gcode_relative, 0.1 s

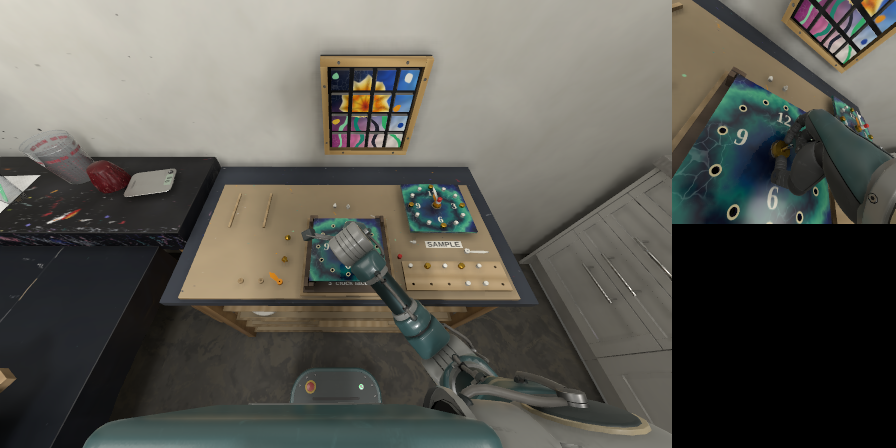R 472 -42 857, 1 0 -100, 97 -22 1, 12, tips 18 28 107, 17 65 108, 6 45 63, -10 43 56, -22 42 50. Base. Head 0 54. Camera 125 -2 1454, 59 0 -81, 0 -100 0

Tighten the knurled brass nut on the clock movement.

G91 G1 X0.7 Y-0.3 Z-0.9 A0.0 B0.0 C0.0 S0.0
M100 (thumb) -0.5 -4.9 3.6
M100 (index) -1.0 5.0 4.0
